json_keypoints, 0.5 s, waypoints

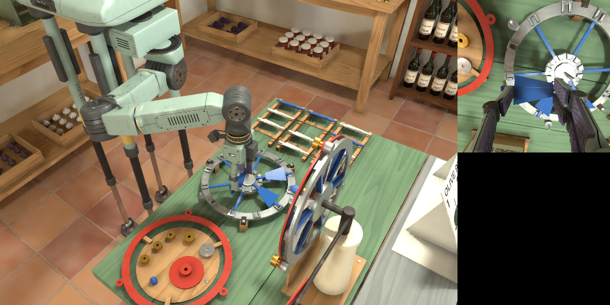R 644 -189 133, 0 0 -100, -16 99 0, 61. Base. Camera 1052 -776 907, -44 58 -69, 82 56 -5
{"arm": {"points": [644.1, -189.8, 252.8, 650.8, -229.5, 132.7, 637.9, -149.4, 132.9]}, "base": [0.0, 0.0, 0.000]}

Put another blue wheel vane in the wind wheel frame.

{"arm": {"points": [644.6, -202.7, 208.2, 653.0, -238.6, 88.2, 636.6, -167.0, 88.1]}}
